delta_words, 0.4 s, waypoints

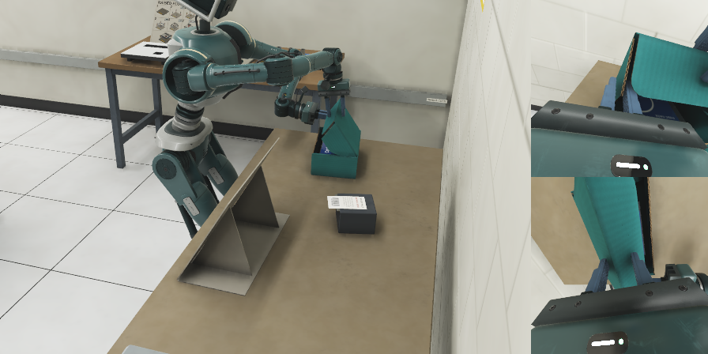R 265 761 1972, 14 99 -3, -97 15 21, 40. L 276 821 2089, 97 9 -23, -23 0 -97, 14. Base. Camera 1757, 1 46 89, 100 -1 0

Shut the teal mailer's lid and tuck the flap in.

R right 1 down 1 away 1 tipaway 0 close 1 L left 42 away 10 tipaway 1 ccw 1 tipleft 3 close 14
